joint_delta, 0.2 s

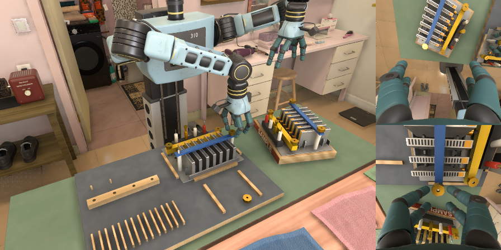R joints 114 16 -117 96 -67 65 74, 451 -9 115, 1 8 -100, -100 7 0, 31, tips 18 -23 131, 19 24 132, -19 23 131, -19 -23 131. L joints 116 60 -88 110 -69 108 -36, 407 247 291, 0 0 -100, 0 -100 0, 112, tips 19 66 131, 19 -66 131, -19 -66 131, -19 66 131. Torso joints 727. Base. Camera 964 -510 607, -71 43 -56, 53 85 -3

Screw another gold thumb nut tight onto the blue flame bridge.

R469512535500491542140501t500500500i500500500m500500500r500501500 L500500500501500500500500
